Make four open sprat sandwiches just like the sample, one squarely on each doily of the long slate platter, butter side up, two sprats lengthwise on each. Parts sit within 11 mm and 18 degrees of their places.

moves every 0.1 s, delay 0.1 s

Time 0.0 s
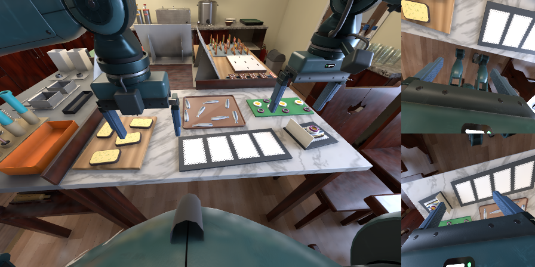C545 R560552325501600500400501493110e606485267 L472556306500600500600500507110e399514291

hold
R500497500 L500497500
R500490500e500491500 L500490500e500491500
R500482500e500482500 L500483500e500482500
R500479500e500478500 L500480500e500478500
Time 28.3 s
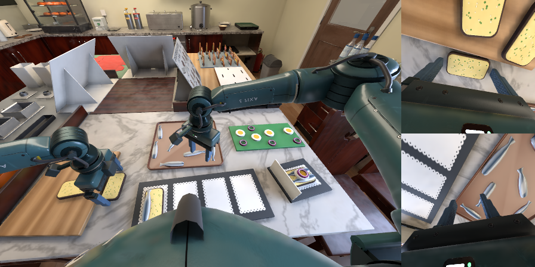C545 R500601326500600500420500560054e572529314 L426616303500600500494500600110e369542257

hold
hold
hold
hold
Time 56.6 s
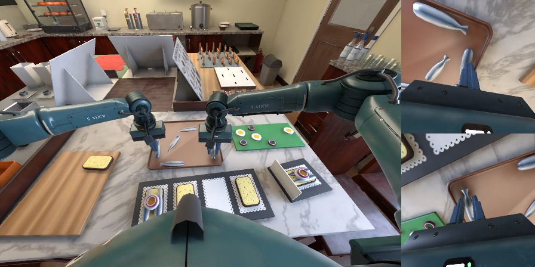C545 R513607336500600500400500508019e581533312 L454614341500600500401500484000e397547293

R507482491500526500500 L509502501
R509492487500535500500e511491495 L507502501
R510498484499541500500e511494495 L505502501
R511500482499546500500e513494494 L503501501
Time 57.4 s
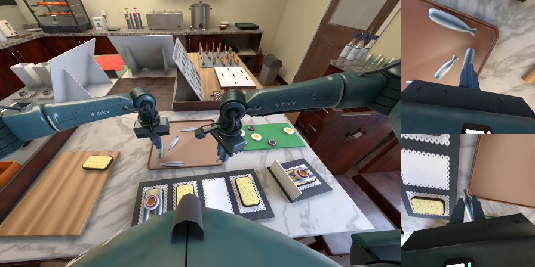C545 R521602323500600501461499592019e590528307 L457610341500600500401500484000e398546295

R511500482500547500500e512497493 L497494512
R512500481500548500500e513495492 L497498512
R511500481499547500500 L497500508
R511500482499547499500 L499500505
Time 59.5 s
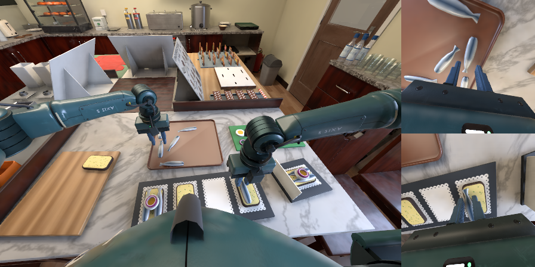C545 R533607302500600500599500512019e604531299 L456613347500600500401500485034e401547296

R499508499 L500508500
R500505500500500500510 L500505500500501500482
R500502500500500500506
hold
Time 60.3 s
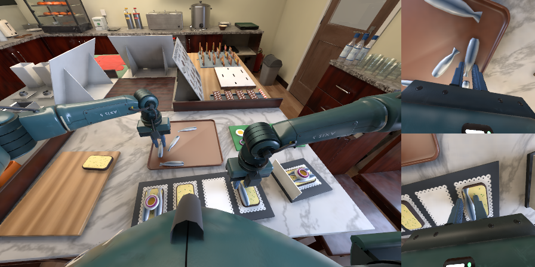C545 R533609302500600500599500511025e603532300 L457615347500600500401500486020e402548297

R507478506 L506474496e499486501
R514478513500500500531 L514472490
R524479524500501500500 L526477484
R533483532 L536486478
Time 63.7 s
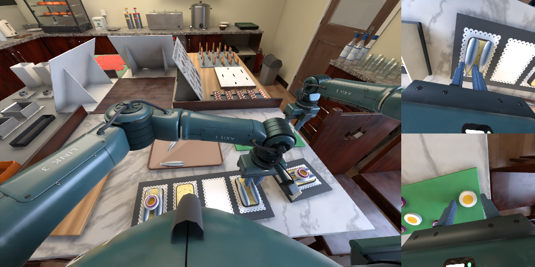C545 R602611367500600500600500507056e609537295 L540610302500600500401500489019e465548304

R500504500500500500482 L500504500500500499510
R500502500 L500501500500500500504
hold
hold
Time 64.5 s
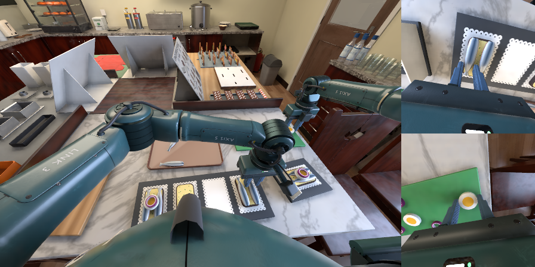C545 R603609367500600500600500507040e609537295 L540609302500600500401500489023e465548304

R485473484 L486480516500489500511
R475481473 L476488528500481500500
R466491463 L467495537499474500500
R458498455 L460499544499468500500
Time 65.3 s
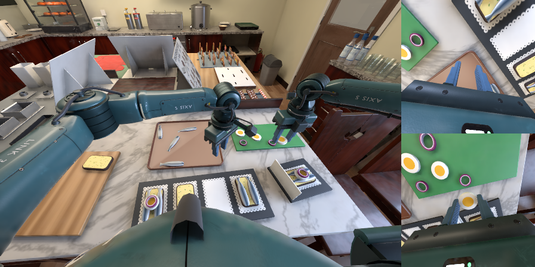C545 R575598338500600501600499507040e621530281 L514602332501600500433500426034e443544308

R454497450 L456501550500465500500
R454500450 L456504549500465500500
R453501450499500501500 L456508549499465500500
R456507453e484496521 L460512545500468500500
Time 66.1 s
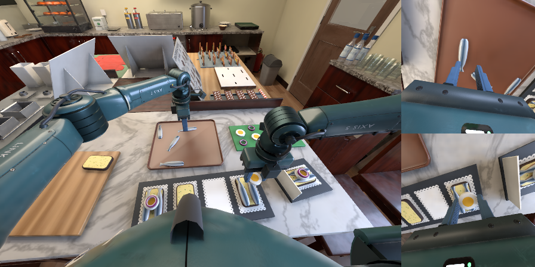C545 R540600301501600500600499507040e613527291 L481608368500600499518499402034e436546308

R493500494 L495501506501496500500
R497500498 L498500503
hold
hold
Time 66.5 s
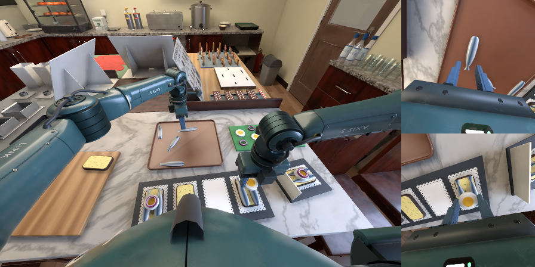C545 R538600298500600500600500507040e610527294 L478608371500600500523500403034e437546308

hold
L500500501
hold
L500500500
hold
R500502499 L500502500
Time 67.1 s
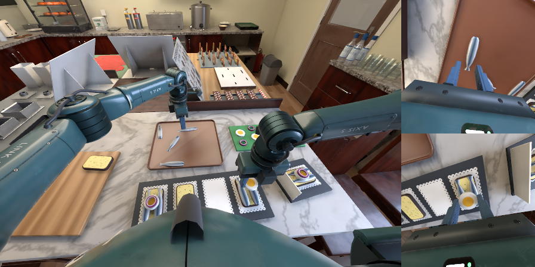C545 R538600298500600500600500507040e610527294 L478608371500600500523500403034e438546308

R500510499 L501509499
R499517499 L501517498
R499518500 L501518499
R500514500 L500514500
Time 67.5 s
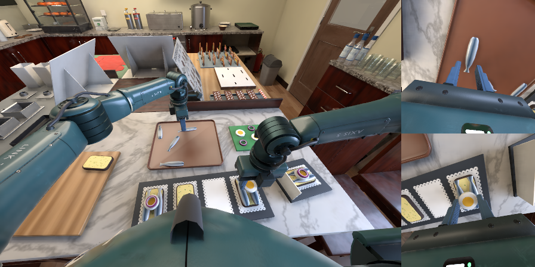C545 R537605298500600500600500507040e609530295 L479613371500600500523500403034e438549308

R500509500 L500509500
R500504500500500500510 L500505500500500500482
R500502500
hold
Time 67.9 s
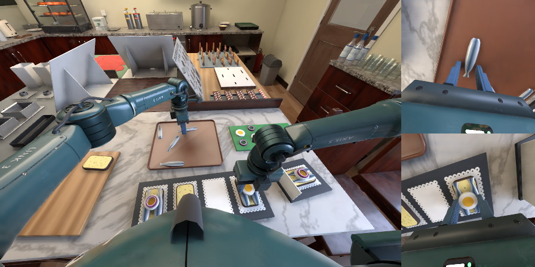C545 R537608298500600500600500507041e608532296 L479616371500600500523500403030e439550308

hold
R500498500 L500499500
R500490500 L500491500
R501482501 L500481499500501500495
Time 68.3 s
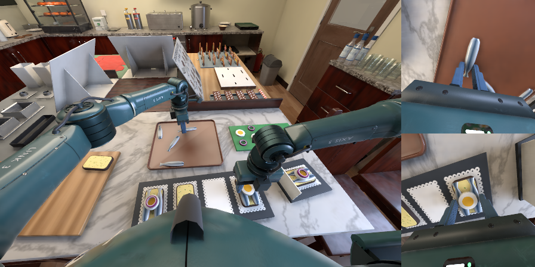C545 R537608298500600500600500507050e608532296 L479616371500600500523500403019e439550307

R505482506 L502473490500506500500
R511486514500500500495 L503471480500513500500
R519485525 L506477465500522500500
R525483534e515492481 L508486451500530500500
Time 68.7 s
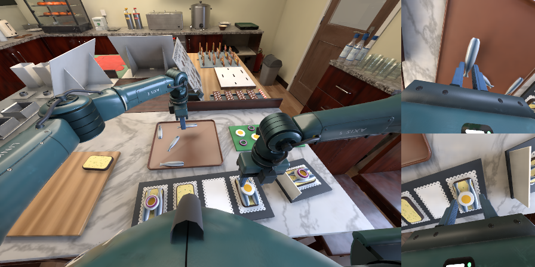C545 R540601301500600500600500507046e611529292 L480606367500600500514500401019e433545308

R530489540 L509493441500537501500
R532496543 L509498437500540501500
R533500543 L510500436499541500500
R534502544 L511501435499542500500
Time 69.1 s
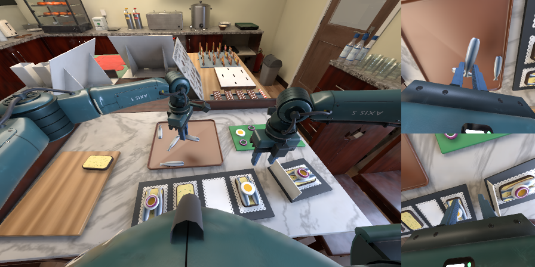C545 R552596317499600500600501507045e618527285 L483602344500600501464501407019e418543305

R533509543 L510502435499541500500
R533517544 L510504435499541501500e495500498
R531519540501500499500 L510505440499538501500e502499501
R527516535e493504510 L509505448500533500500e504501502
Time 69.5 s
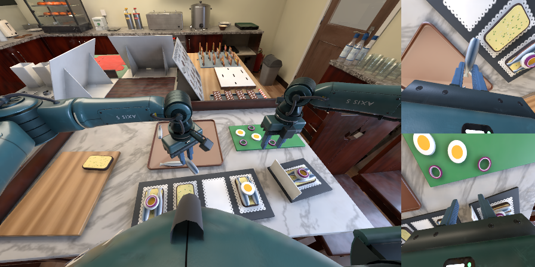C545 R566600335499600499600501507045e618530285 L487603316500600501417500444019e413544303

R520510527 L507504459500526500500e504503502
R514504520 L505502471499519500500e505502502
R508502511 L503502483499511500500e504502501
R504500506 L502500491500505500500e503500501
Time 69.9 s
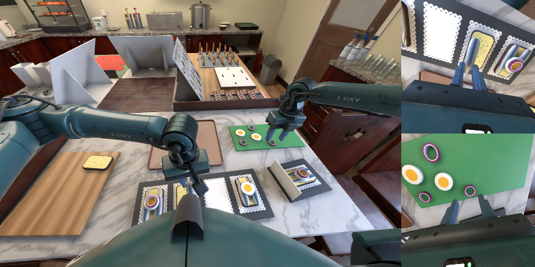C545 R576604347500600500600500507045e616531288 L491604298500600500402500481019e415544304

R501500503 L501500496500502500500e501499501
R501500501
hold
hold
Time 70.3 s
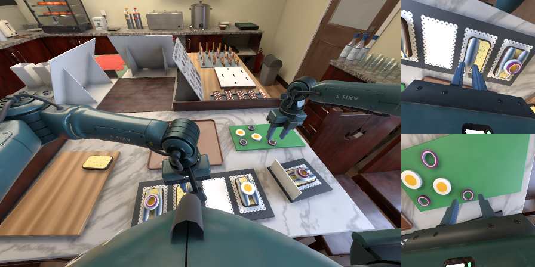C545 R577604349500600500600500507045e616531288 L491604296500600500401500486019e416544304

L500500500
hold
L500500500500501500500
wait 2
R499509500 L500508500
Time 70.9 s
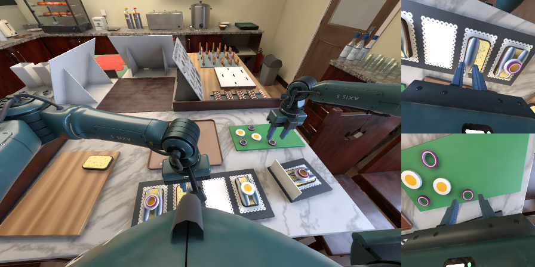C545 R577604349500600500600500507045e616531288 L491604296500600500401500487019e416544304

R499517500 L500516500
R500518500 L500517501
R500514500 L500514501
R500509500 L500508500
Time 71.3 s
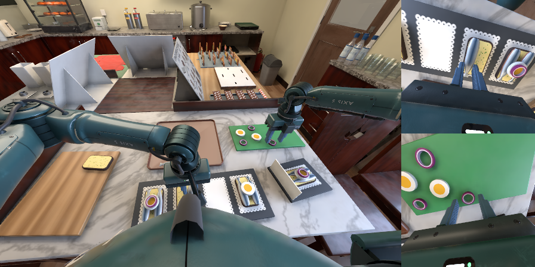C545 R577610349500600500600500507045e615534289 L491609296500600500401500487019e416547303

R500505500500500500481 L500504500500500500510
L500502500500500500506
hold
hold
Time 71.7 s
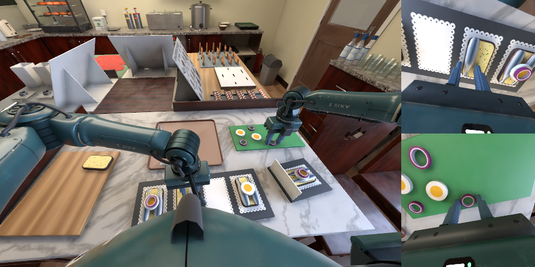C545 R577612349500600500600500507033e615534289 L491611296500600500401500487026e416548303

R500498500 L500498500
R500490500 L500490500
R499481499500500500496 L499482501
R494474492 L496481507500502500500
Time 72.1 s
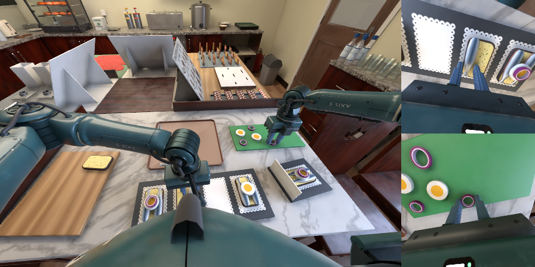C545 R577610349500600500600500507030e615534289 L491610296500600500401500487025e416547303

R488472483 L493486516500505500509
R478474471 L487493530500509500500
R469479460 L482497541500512500500
R463488452e503490494 L478499548500514500500
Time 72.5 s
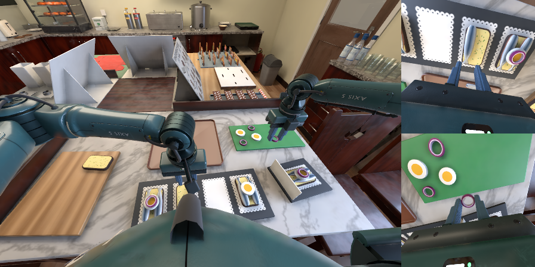C545 R571599342500600501600500507030e618530285 L488603303500600500400500494034e413543303

R461496449e501493498 L477501551501515500500
R459500446e498496503 L476504553501515500500
R459501447e492496510 L477507552501515500500
R462504451 L478508548501514500500
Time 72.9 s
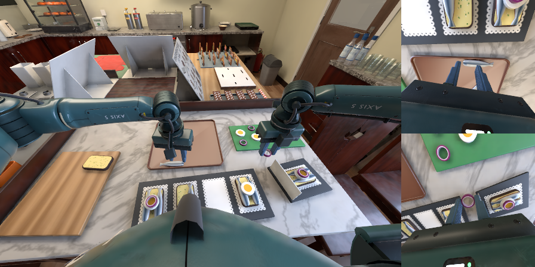C545 R555596321500600501600499507030e618527284 L478604324500600499401500515034e407542300

R466506456499500501500 L480509543501513500500
R474505465 L485506534501510500500
R481502474 L490503524501507500500
R489501485 L495501514501504500500
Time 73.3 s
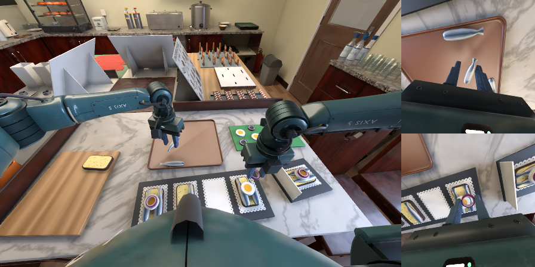C545 R541598303500600501600500507030e612526291 L470607342500600499406500533034e408543300

R494500493 L498501507501502500500
R497500497
hold
L500500500
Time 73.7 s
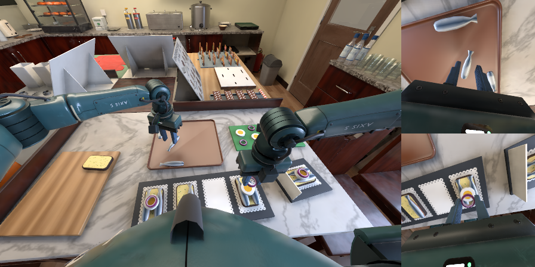C545 R537598298500600500600500507030e610526293 L468607346500600500407500537034e408544301

hold
hold
R500509499 L500509501500501500500
R499518498 L500518501
R499519499 L500519501
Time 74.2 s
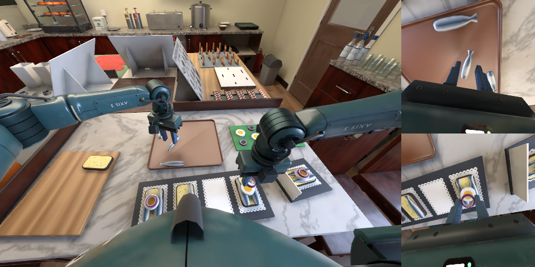C545 R537599298500600500600500507030e610527294 L468609347500600500407500537034e409544301

R500515499 L500514501
R500508500e498501502 L500509500
R500504500500500500510 L500505500500501500482
R500501501
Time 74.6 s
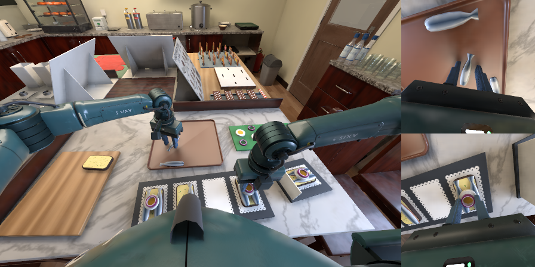C545 R537606298500600500600500507030e608530295 L468615347500600500407500538034e409548301

L500500500500500500500
hold
R500498500 L500498500
R500490500 L500490500
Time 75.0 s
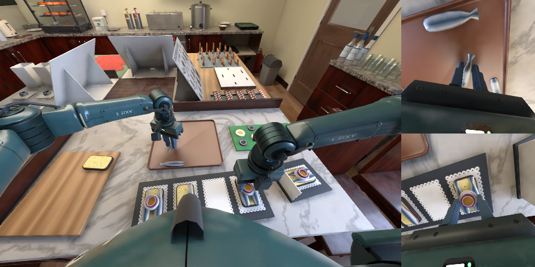C545 R537607298500600500600500507040e608530295 L468616347500600500408500538020e410548301

R500483501 L500481499500501500494
R501487508 L501474495500507500500
R502495518500500500516 L503473490500515500500
R504500532 L505481482500526501500
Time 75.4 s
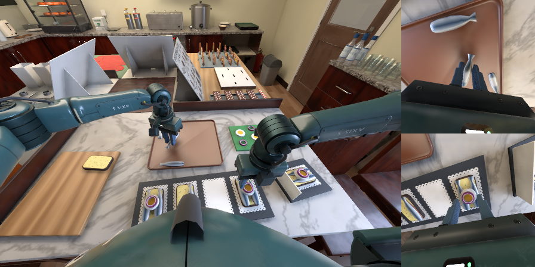C545 R537602299500600500600500507040e609528294 L468609346500600500409500542020e408545301

R505501542 L507492475500535501500
R506500550e495498504 L508498471500541500500e493495496
R506500554e492497507 L509500469500545500500
R507500556 L509501467500546500500
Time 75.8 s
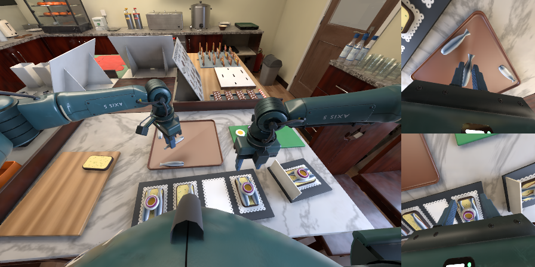C545 R540601319500600500600500507056e607527296 L471603335500600500446500584020e405541299

R507502556 L509500467500547500500
R507504557 L509500467500547500500
R506506556 L509500468500547500500
R506507552 L509501468500547500500
